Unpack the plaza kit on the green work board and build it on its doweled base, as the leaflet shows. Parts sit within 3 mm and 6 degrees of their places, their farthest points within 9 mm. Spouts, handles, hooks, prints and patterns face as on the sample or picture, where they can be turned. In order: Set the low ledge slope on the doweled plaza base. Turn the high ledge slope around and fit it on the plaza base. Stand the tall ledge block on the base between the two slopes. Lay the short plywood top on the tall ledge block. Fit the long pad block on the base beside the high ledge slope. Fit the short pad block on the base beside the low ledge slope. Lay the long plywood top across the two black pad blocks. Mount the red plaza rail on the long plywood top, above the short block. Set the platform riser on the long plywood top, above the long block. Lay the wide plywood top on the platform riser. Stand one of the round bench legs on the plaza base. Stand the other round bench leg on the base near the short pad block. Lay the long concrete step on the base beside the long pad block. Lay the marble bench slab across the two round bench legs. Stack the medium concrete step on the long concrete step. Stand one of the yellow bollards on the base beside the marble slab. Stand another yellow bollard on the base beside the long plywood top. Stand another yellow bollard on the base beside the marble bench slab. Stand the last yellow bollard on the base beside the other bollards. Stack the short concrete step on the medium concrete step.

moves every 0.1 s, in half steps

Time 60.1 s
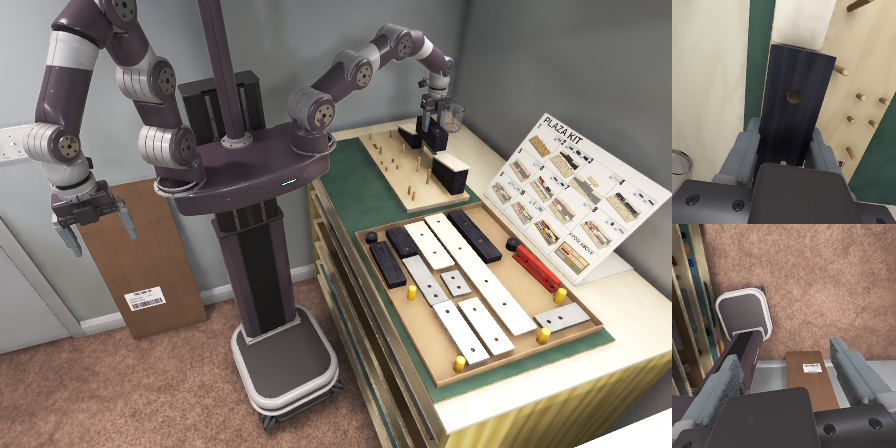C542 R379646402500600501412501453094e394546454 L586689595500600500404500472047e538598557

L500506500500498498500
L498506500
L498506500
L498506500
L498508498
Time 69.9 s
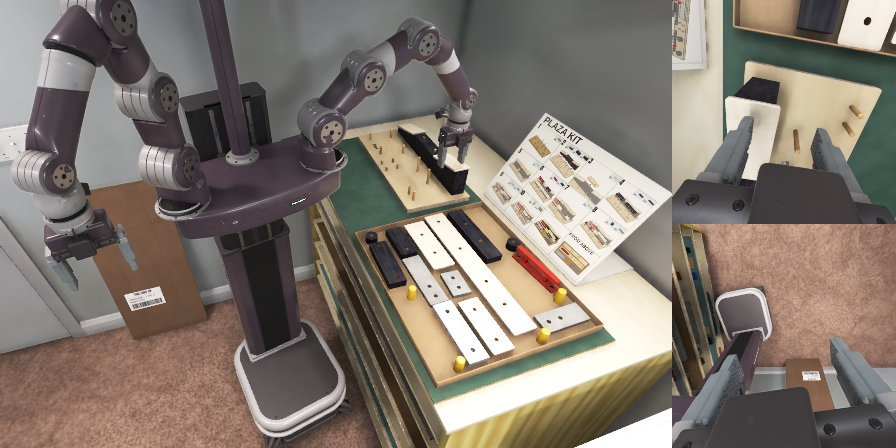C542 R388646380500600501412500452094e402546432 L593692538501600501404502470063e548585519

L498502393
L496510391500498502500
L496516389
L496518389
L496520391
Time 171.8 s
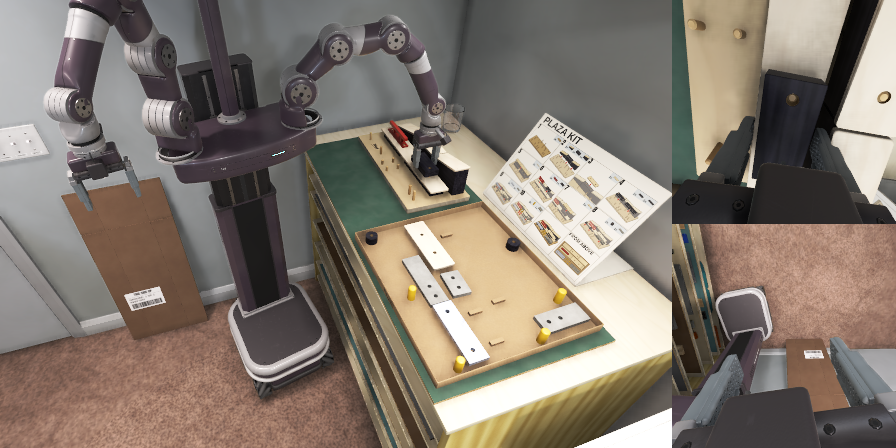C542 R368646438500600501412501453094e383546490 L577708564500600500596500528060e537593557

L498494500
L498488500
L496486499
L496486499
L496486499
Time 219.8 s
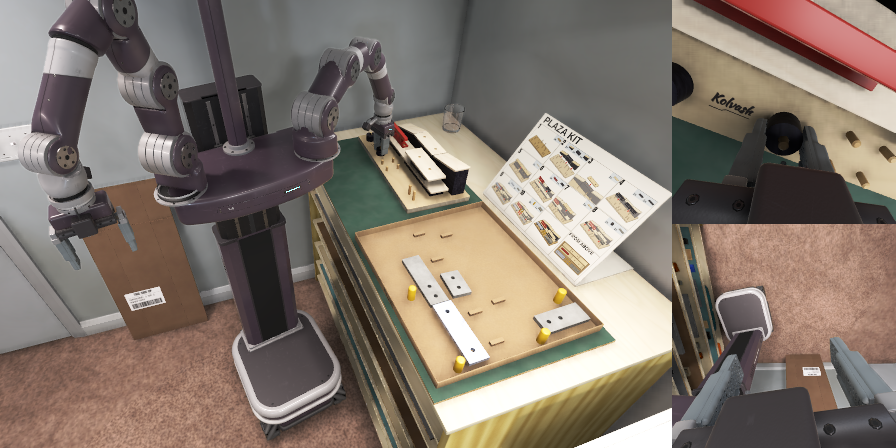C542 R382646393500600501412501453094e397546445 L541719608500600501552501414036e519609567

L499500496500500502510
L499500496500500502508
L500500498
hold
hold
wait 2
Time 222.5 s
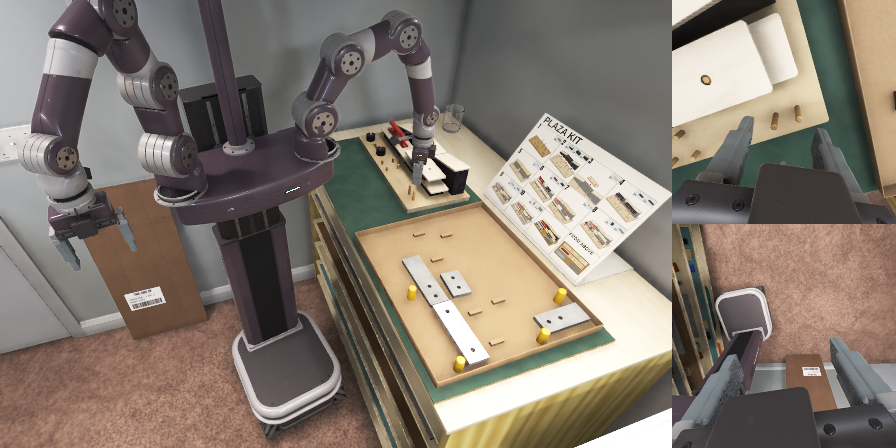C542 R383646393500600501412500453094e397546445 L566702534500600501472501404063e538581522

L508506396498530500500
L502508393498530500500
L500510389498532500500
L499510387498532500500
L499510385498534500500
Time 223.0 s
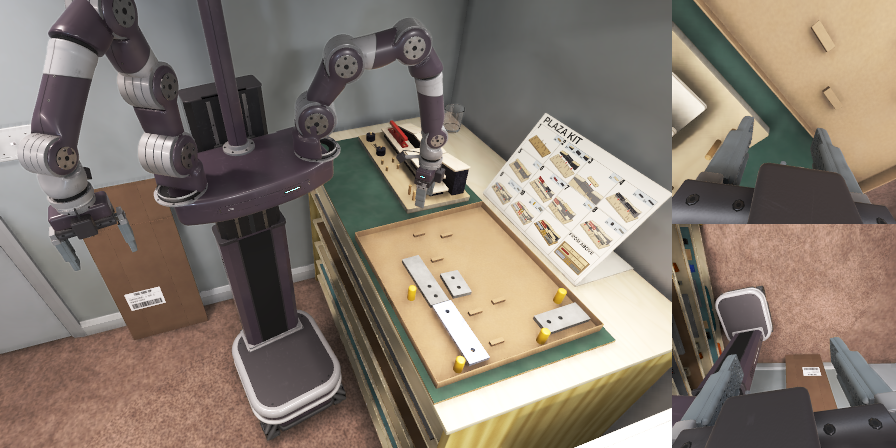C542 R383646393500600501412500453094e397546445 L567704505500600501446501416063e542582504

L501510385498534500500
L499512385498532500500
L495512384498532500500
L491510386498532500500
L489510386498532500500
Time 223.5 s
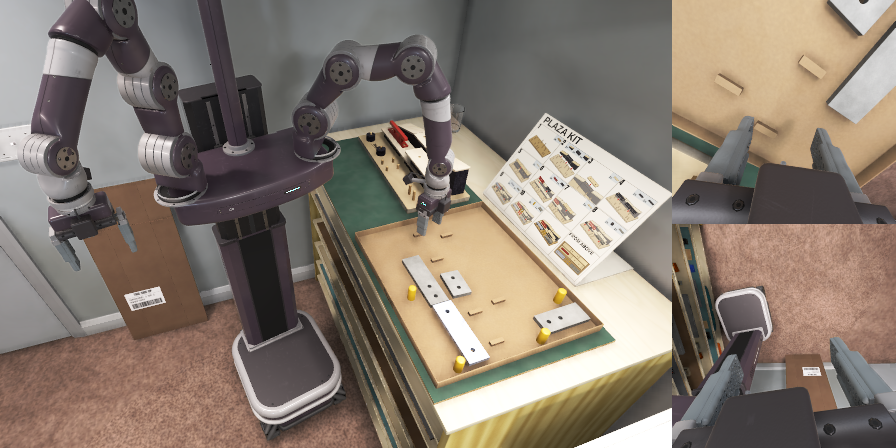C542 R383646393500600501412500453094e397546445 L566707475500600501424501435063e542585482

L487510385498532500500
L485510385498532500500
L485510387496532499500
L484512391496530499500
L486522407498526500500
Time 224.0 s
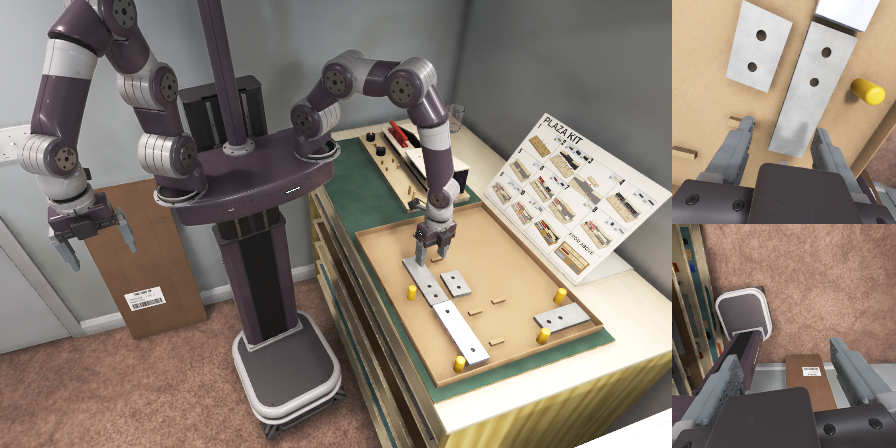C542 R383646393500600501412501453094e397546445 L562711445501600500409501459063e537590463

L491530430498520500500
L495534459
L498530484498504500500
L498518498
L500504500
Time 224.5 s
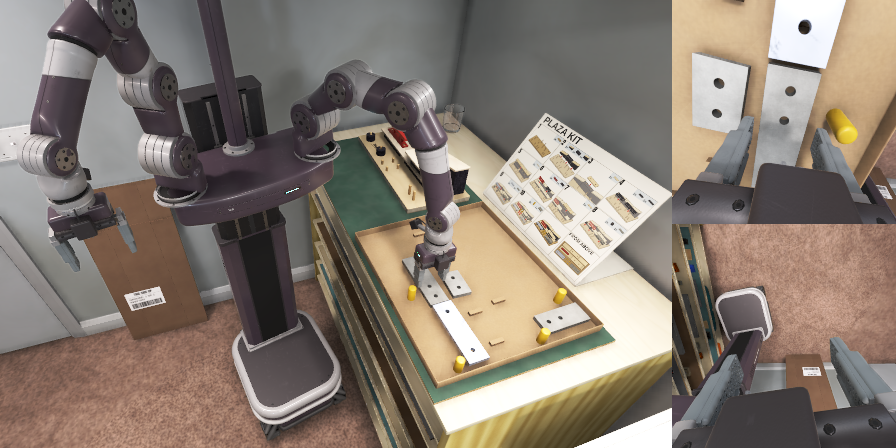C542 R383646393500600501412501453094e397546445 L560718435501600500405501468062e536598455

hold
hold
hold
hold
L499500504
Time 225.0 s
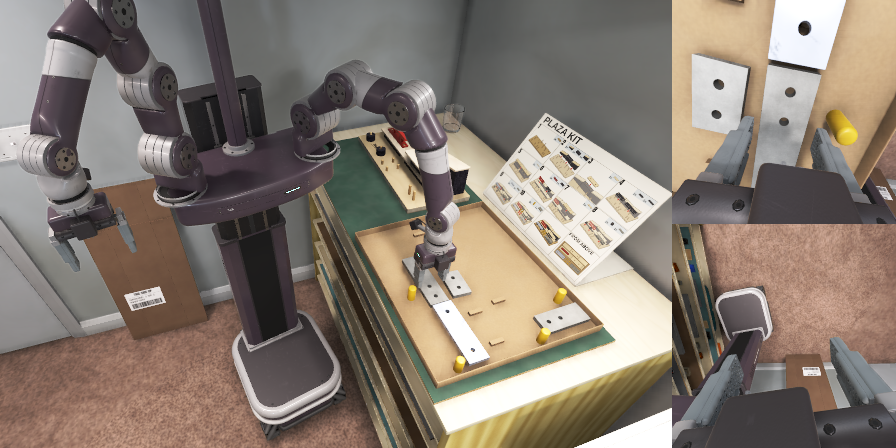C542 R383646392500600501412501453094e397546445 L560718435501600500405501468062e537598455

L499500506
hold
hold
L498498502
hold
L498504502
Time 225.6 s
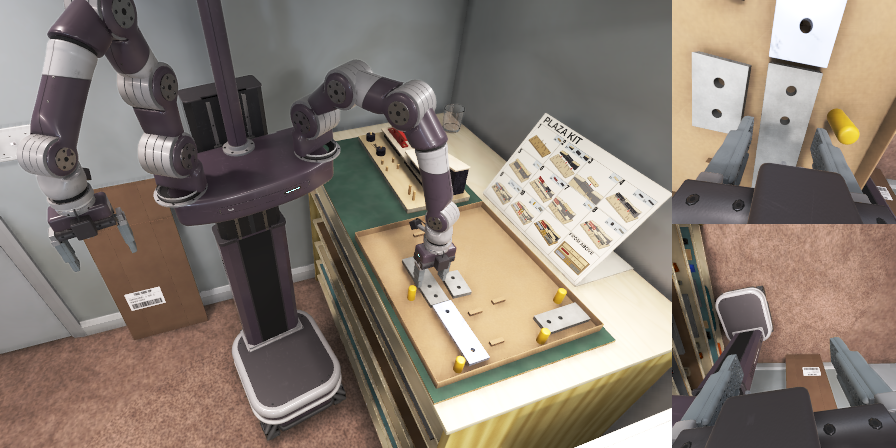C542 R383646392500600501412501453094e397546445 L560718436501600500405501468062e537598456

L497516504
L497524504
L497528504
L498526502
L500516502
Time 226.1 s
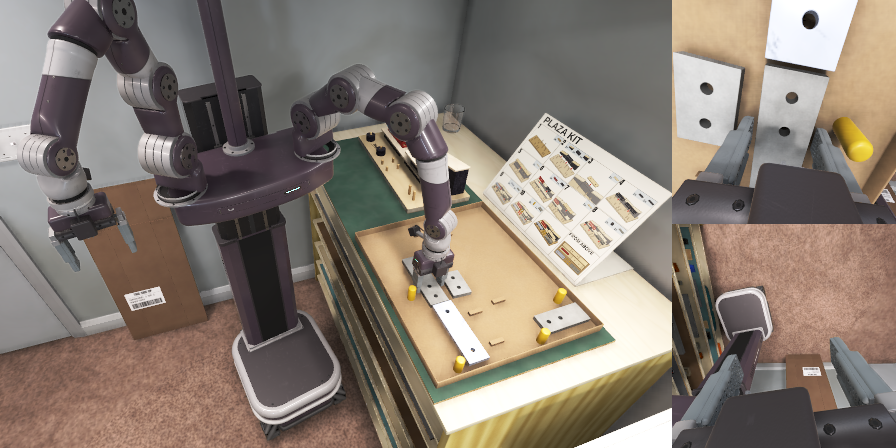C542 R383646393500600501412501453094e397546445 L560725436501600500405501468062e538603454

L500506502
hold
L498500502
L498500502500502502460
L498498502500502502460
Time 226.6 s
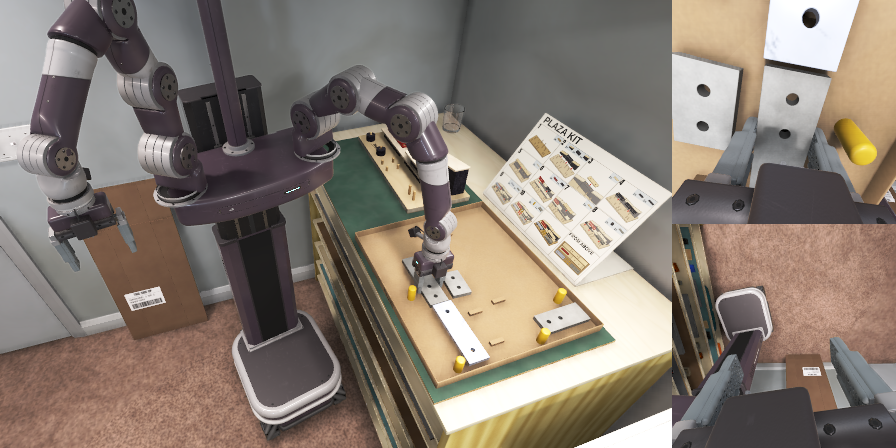C542 R382646393500600501412501453094e397546445 L560726436500600500405500469054e538604454

L500498502500500500460
L500498502500500500490
L498498502500500500490
L498498502500500500490
hold
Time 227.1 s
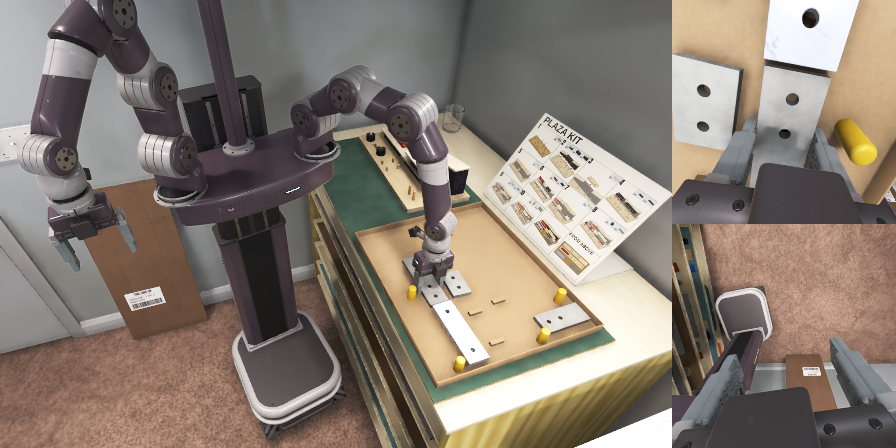C542 R383646393500600501412501453094e397546445 L560726436500600500405500469054e538604454

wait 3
L498486502
L499470504
L502448514
L506434531
L511442558
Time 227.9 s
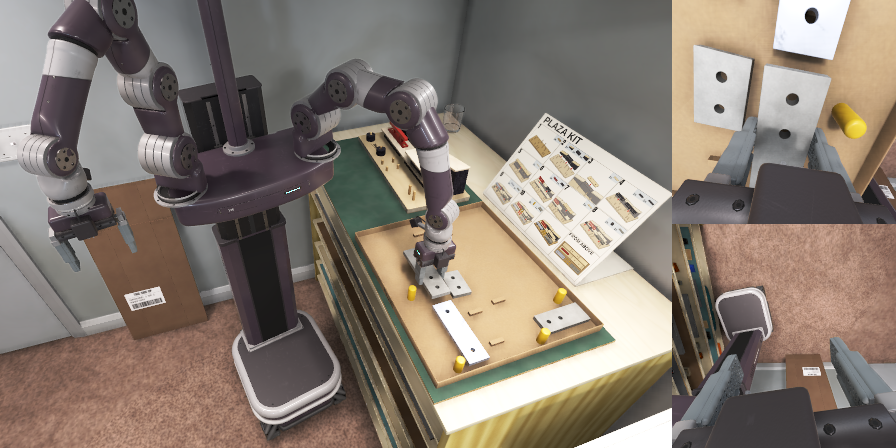C542 R383646392500600501412501453094e397546445 L561717439500600499405500469054e537596458

L515458583
L519474601
L520484608
L518488611
L516486611502502498500
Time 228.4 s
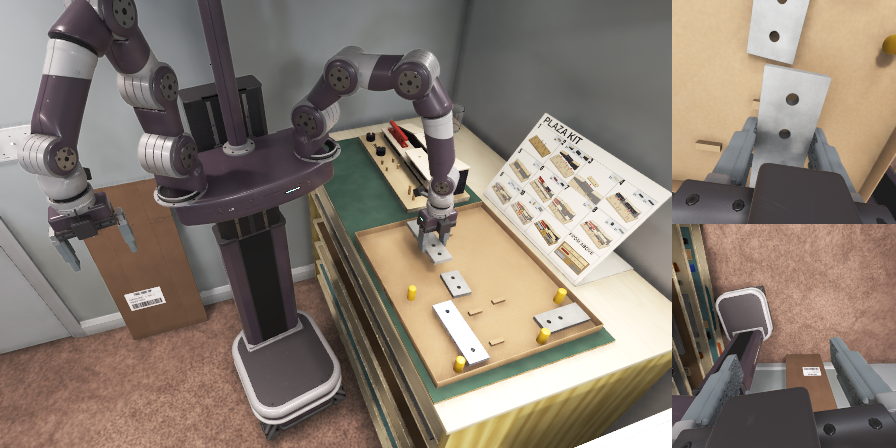C542 R383646393500600501412501453094e397546445 L566710464500600499405500469054e542588475

L512486610
L508486612
L508486612
L505486614
L499488613
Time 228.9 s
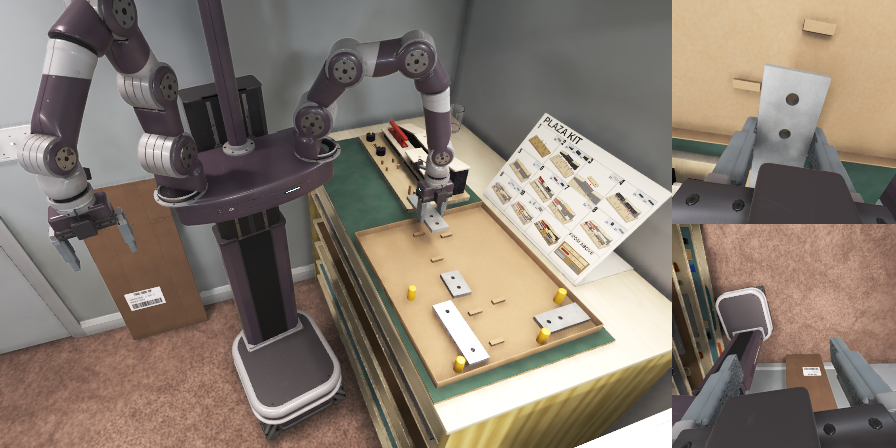C542 R383646393500600501412501453094e397546445 L569707490501600499405501470054e544584496

L491492612502502500500
L485494611
L481496611
L476496610
L472496609
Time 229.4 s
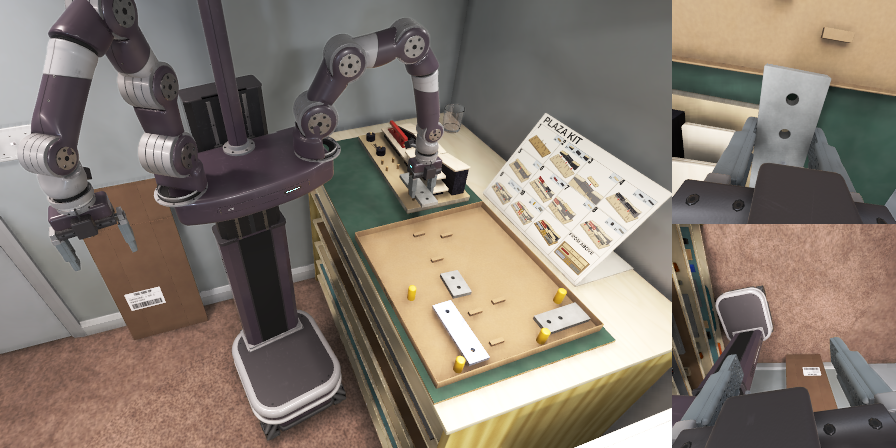C542 R383646393500600501412501453094e397546445 L565706522501600499404501471054e541584516

L473498601
L476502588502502500500
L484508560
L489512535
L494508513
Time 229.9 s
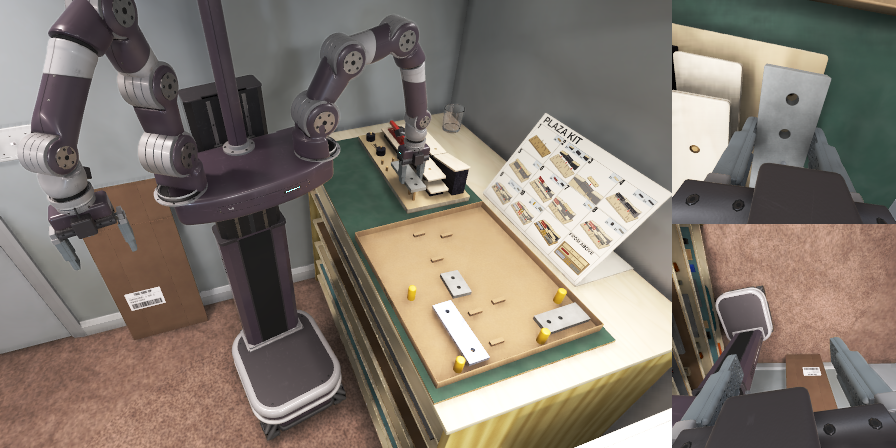C542 R382646393500600501412501453094e397546445 L560708542501600500404501472054e538586530

L498502502
hold
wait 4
L498496498
hold
hold
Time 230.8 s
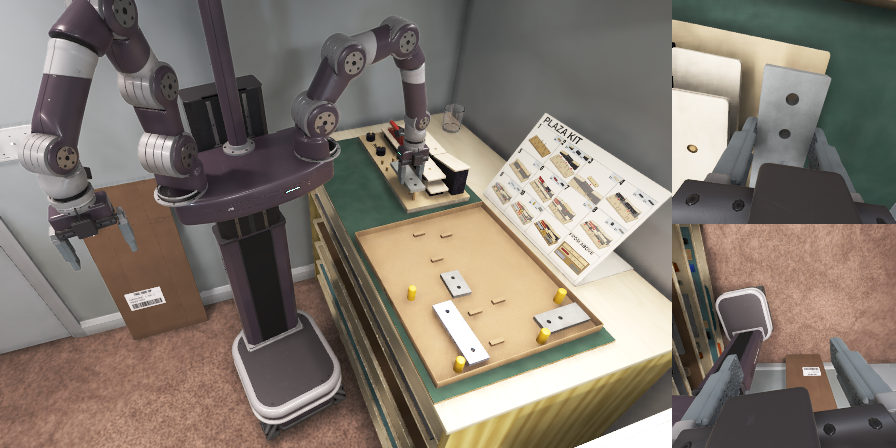C542 R383646393500600501412501453094e397546445 L560709542501600500404501472054e538586530

hold
L498498498
L498504498
L500506498502500502500
L500508500
L500506500
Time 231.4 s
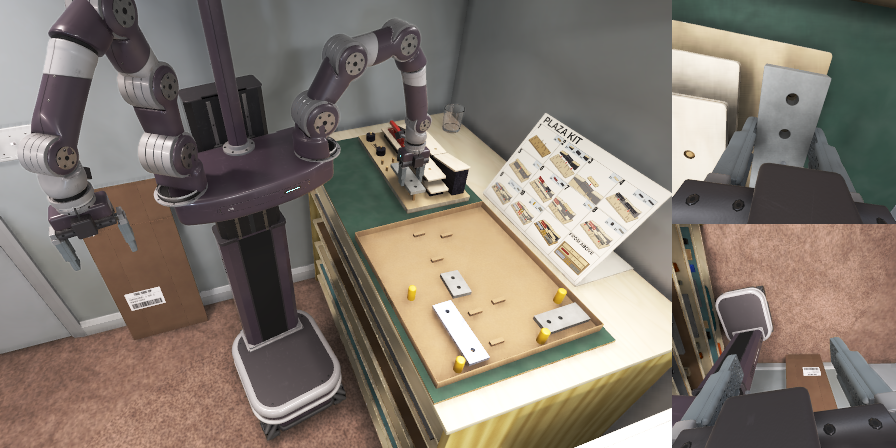C542 R383646393500600501412501453094e397546445 L561711542500600501404500472054e539588530

L498508500
L498508498
L498508498
L498506500
L498506500
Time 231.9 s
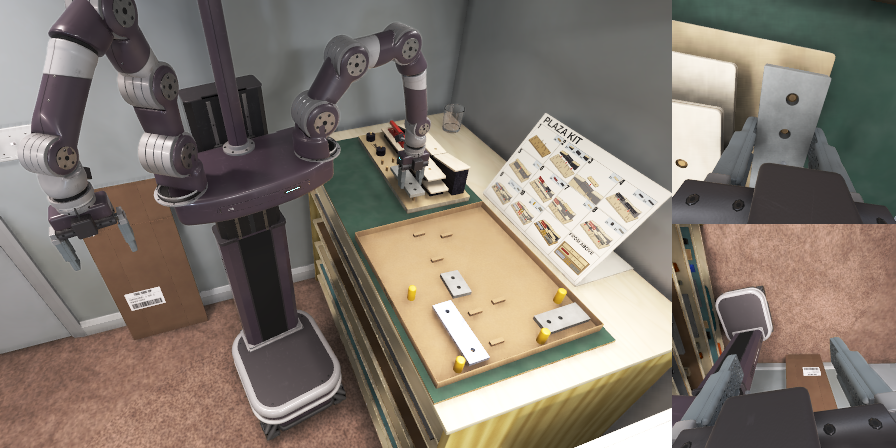C542 R383646393500600501412501453094e397546445 L560714542500600501404500472054e540591530

L498508500
L498508498
L498506498
L498506500
L498508500
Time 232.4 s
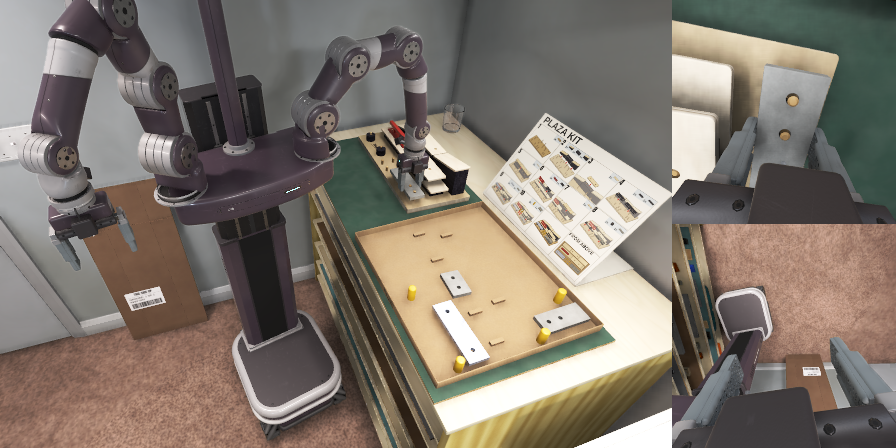C542 R383646393500600501412501453094e397546445 L560717542500600501404500472054e541593531

L498508500
L498508500
L498506500
L498506498
L498508498
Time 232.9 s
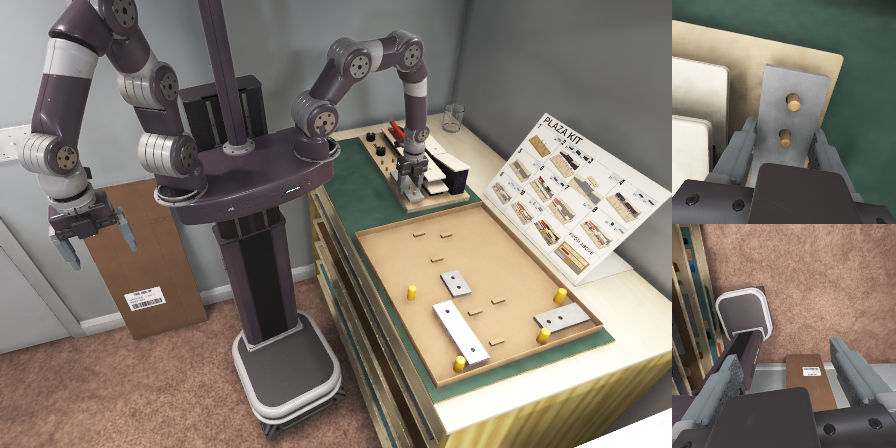C542 R383646393500600501412501453094e397546445 L561719542500600501404500472054e542595531

L498508498
L498508500
L498506500
L498506500
L498508500
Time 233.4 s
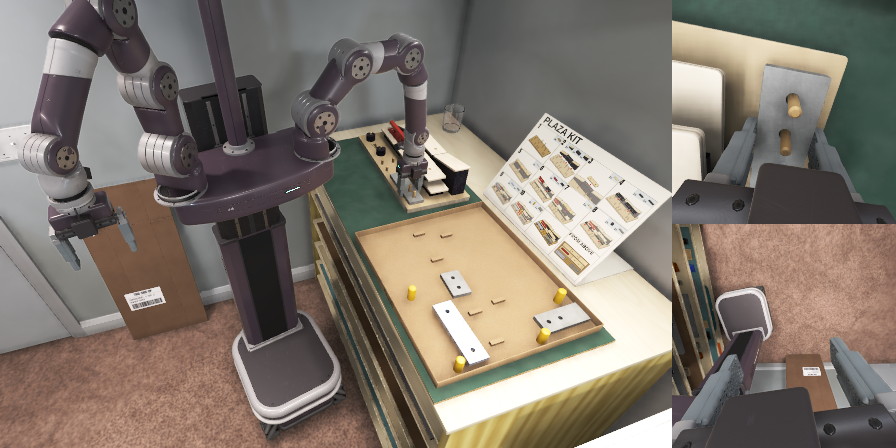C542 R382646393500600501412501453094e397546445 L561722542500600501404500472054e542598532

L498510498
hold
L498506498
L498502498
L498498500
